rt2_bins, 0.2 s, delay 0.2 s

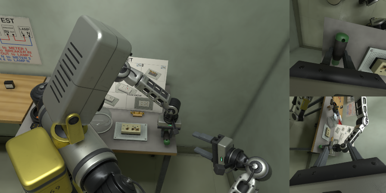R 399 -221 291, -8 92 -37, -3 37 93, 60. L 502 -7 27, 0 0 -100, -75 67 0, 32. Base. Camera -78 -427 925, 51 53 -68, 77 -63 8

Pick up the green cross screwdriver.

0 128 129 128 128 128 128 115 115 134 149 120 132 151 204 128 128 128
